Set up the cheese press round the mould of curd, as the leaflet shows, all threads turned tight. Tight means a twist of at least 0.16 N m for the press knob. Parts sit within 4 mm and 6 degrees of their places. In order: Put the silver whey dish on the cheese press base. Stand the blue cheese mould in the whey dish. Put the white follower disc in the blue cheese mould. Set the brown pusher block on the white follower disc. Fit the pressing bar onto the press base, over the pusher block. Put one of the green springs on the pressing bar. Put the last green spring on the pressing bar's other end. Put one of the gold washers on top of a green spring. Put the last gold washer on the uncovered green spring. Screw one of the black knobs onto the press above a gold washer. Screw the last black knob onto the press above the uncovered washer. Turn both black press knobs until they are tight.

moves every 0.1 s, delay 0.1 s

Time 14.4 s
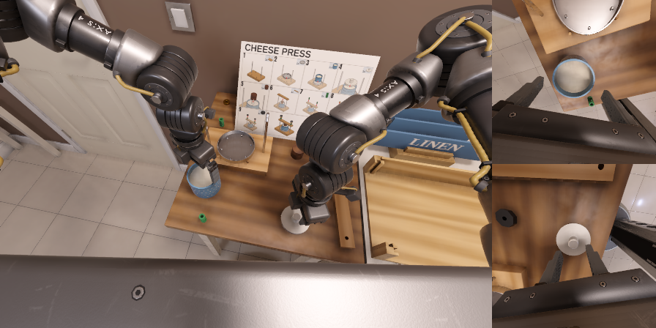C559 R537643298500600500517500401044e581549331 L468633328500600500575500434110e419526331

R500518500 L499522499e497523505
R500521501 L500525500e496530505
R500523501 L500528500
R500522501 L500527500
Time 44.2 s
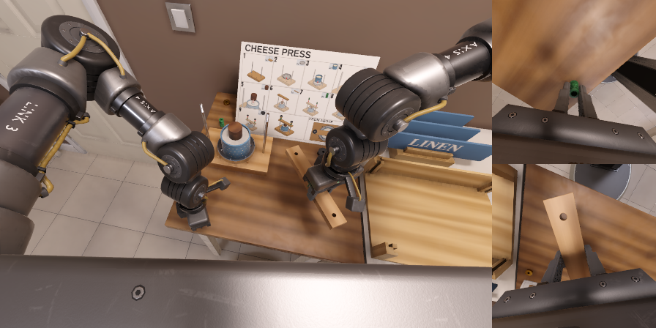C559 R544627308500600500408500460039e596533325 L468657299499600500532500405016e430555335

R451466535500478501500
R452468536500478501500
R454469537500479500500
R455471539501479500500
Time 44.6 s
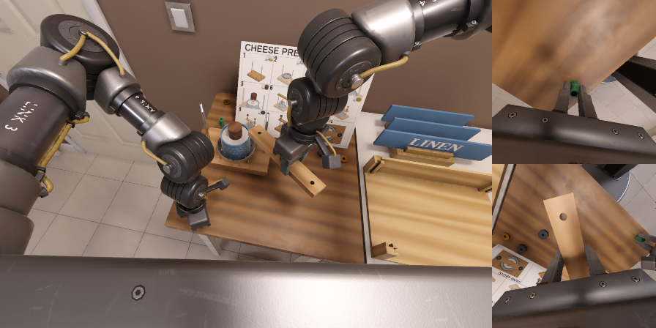C559 R526614321500600499424499435039e582521326 L468657299500600500532500405016e431555335

R455472543501478501500
R457475545501477501500
R460477547501476501500
R466481547501477500500
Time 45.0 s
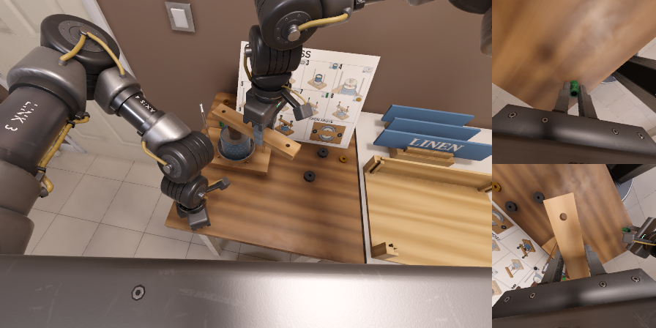C559 R509604336500600499446499416039e566515326 L468657299499600500532500405016e431555335

R475487545501479500500 L500500500
R485494539501482500500
R495500530501486501500
R502503521501490501500
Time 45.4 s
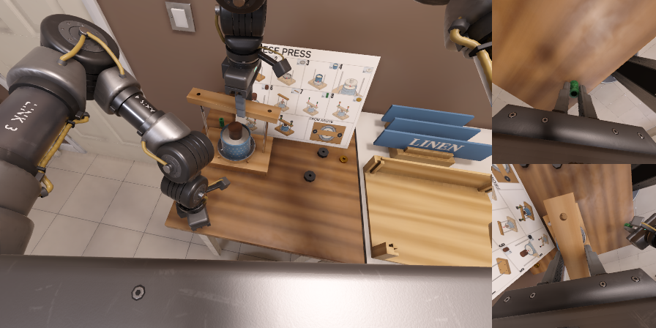C559 R499598353500600499471499404039e551513323 L468657299500600500532500405016e431555335

R504503511500494500500
hold
hold
hold
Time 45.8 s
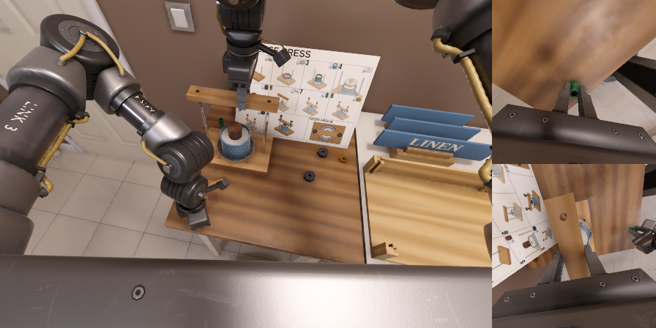C559 R499599359500600499481499402039e547514323 L468657299499600500532500405016e430555335

hold
hold
hold
R501503500
